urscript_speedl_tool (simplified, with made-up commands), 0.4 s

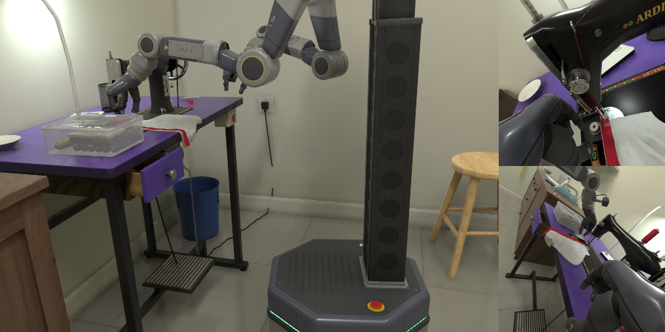R -66 240 1575, -24 95 -18, -76 -30 -58, 31, tips 15 15 124, 15 79 125, 6 44 74, -10 40 66, -21 39 60. L -374 259 1295, -2 99 15, 99 4 -11, 10, tips 15 -30 123, 15 -65 125, 7 -43 71, -10 -41 64, -22 -40 57. Base. Camera 1067, -2 32 95, 100 5 0

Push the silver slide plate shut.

right: speedl(in_tool([0.000, 0.000, 0.000, 0.00, 0.00, 0.00]), a=5)
right: rq_move(172)
right: set_thumb([0.000, 0.000, 0.000])
right: set_index([0.000, 0.000, 0.000])
right: set_middle([0.000, 0.000, 0.000])
right: set_ring([0.000, 0.000, 0.000])
right: set_little([0.000, 0.000, 0.000])
left: speedl(in_tool([-0.021, 0.082, -0.060, 0.15, -0.12, -0.27]), a=5)
left: rq_move(219)
left: set_thumb([0.000, 0.008, 0.002])
left: set_index([0.000, -0.004, 0.002])
left: set_middle([0.000, 0.001, 0.006])
left: set_ring([0.000, 0.001, 0.005])
left: set_little([0.002, 0.002, 0.004])
set_base([0.000, 0.000, 0.000])
